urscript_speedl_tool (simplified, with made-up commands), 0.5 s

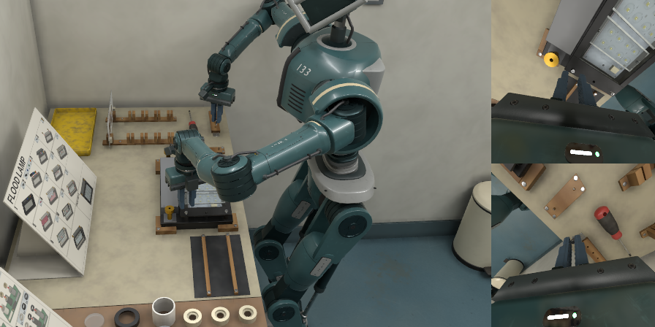R -33 1026 1657, -1 100 1, -95 -1 32, 8. L -98 1030 1203, -1 100 -1, 90 1 44, 19. Base. Camera 1124, 4 59 81, 100 -7 0

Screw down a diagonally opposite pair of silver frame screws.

right: speedl(in_tool([0.215, -0.081, -0.016, 0.00, 0.00, -1.51]), a=5)
right: rq_move(255)
left: speedl(in_tool([0.000, 0.000, 0.000, 0.00, 0.00, 0.00]), a=5)
left: rq_move(210)
set_base([0.000, 0.000, 0.000])
